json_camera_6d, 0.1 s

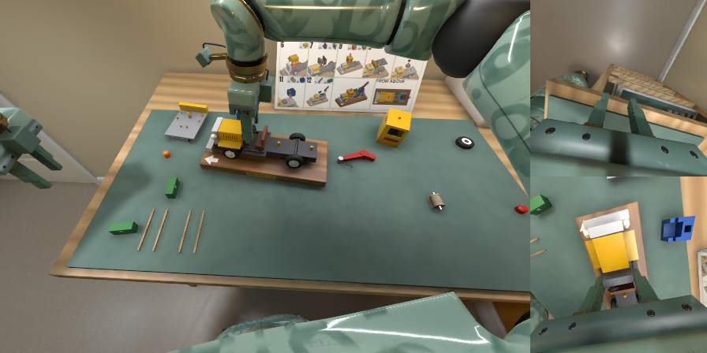R -31 -110 475, -1 57 82, 18 -81 56, 47. L -437 -5 433, -1 57 82, -5 -82 57, 34. Base. Head -10 55. Camera 435, 0 -57 -82
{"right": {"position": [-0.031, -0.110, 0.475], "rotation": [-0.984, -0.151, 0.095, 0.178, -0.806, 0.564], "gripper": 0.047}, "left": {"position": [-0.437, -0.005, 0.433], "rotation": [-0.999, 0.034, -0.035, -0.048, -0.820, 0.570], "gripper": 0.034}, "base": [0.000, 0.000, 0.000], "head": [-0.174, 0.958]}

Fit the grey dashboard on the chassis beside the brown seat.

{"right": {"position": [-0.033, -0.109, 0.477], "rotation": [-0.984, -0.151, 0.096, 0.179, -0.806, 0.565], "gripper": 0.037}, "left": {"position": [-0.437, -0.005, 0.433], "rotation": [-0.999, 0.034, -0.035, -0.048, -0.820, 0.570], "gripper": 0.034}, "base": [0.000, 0.000, 0.000], "head": [-0.174, 0.958]}
